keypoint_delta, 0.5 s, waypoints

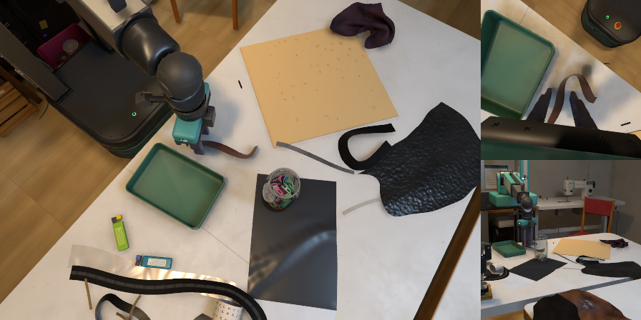R -100 657 280, 0 100 0, 17 0 99, 45. Camera 679, 0 94 33, 100 0 0

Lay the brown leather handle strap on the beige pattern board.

R500500500507499544492499456
